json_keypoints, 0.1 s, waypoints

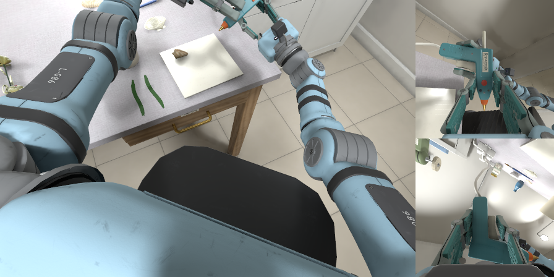R 624 122 920, 55 82 17, -69 56 -46, 46. L 563 149 947, 9 -90 -42, -54 -40 74, 32. Camera 78 22 1296, 40 15 -90, 36 -93 0
{"right": {"points": [558.7, 23.6, 900.3, 647.2, 103.6, 935.7, 601.1, 140.6, 905.3]}, "left": {"points": [551.7, 257.2, 996.7, 549.1, 138.3, 966.2, 577.1, 159.0, 927.5]}}

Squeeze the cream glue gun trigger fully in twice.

{"right": {"points": [558.2, 23.4, 900.6, 647.1, 102.9, 936.4, 601.5, 140.0, 906.1]}, "left": {"points": [551.7, 256.8, 995.9, 551.0, 140.3, 961.1, 572.7, 155.8, 931.6]}}
